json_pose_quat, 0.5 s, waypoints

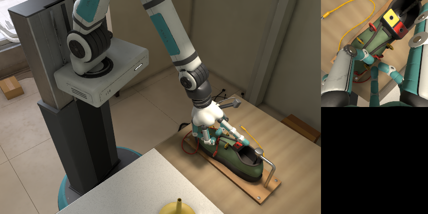R 555 31 96, 38 5 -92, -37 -91 -21, 15, tips 0 -16 132, 112 -36 130, 9 12 133, -9 13 133, -113 -37 129. Base. Camera 730 -590 825, -39 61 -69, 84 54 0
{"arm": {"position": [0.555, 0.031, 0.096], "rotation": [0.067, -0.958, 0.206, -0.186], "gripper": 0.015, "thumb": [0.000, -0.016, 0.132], "index": [0.112, -0.036, 0.130], "middle": [0.009, 0.012, 0.133], "ring": [-0.009, 0.013, 0.133], "little": [-0.113, -0.037, 0.129]}, "base": [0.000, 0.000, 0.000]}

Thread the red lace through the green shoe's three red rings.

{"arm": {"position": [0.549, 0.034, 0.118], "rotation": [0.067, -0.958, 0.207, -0.185], "thumb": [0.000, -0.015, 0.133], "index": [0.113, -0.036, 0.129], "middle": [0.010, 0.013, 0.133], "ring": [-0.009, 0.012, 0.133], "little": [-0.112, -0.037, 0.130]}, "base": [0.001, 0.000, -0.001]}
